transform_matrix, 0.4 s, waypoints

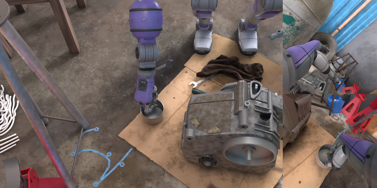R 413 -284 65, -6 16 -98, 95 -29 -10, 3, tips 18 33 107, 18 57 108, 6 44 63, -10 43 56. L 424 124 421, 73 -68 -9, -68 -72 -11, 96, tips 15 12 123, 21 -106 124, 4 -106 125, -13 -107 122. Camera 1080 -143 1110, -56 -15 -81, -12 99 -10
right matrix: 0.307 0.950 -0.058 0.413 0.942 -0.294 0.163 -0.284 0.138 -0.105 -0.985 0.065; gripper: 0.003; thumb: 0.018 0.033 0.107; index: 0.018 0.057 0.108; middle: 0.006 0.044 0.063; ring: -0.010 0.043 0.056
left matrix: -0.012 -0.682 0.731 0.424 -0.141 -0.722 -0.677 0.124 0.990 -0.111 -0.087 0.421; gripper: 0.096; thumb: 0.015 0.012 0.123; index: 0.021 -0.106 0.124; middle: 0.004 -0.106 0.125; ring: -0.013 -0.107 0.122

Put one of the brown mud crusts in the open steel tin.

right matrix: 0.309 0.949 -0.058 0.414 0.942 -0.296 0.159 -0.287 0.134 -0.104 -0.985 0.060; gripper: 0.000; thumb: 0.017 0.038 0.104; index: 0.020 0.050 0.104
left matrix: -0.012 -0.683 0.730 0.424 -0.141 -0.722 -0.678 0.124 0.990 -0.111 -0.087 0.421
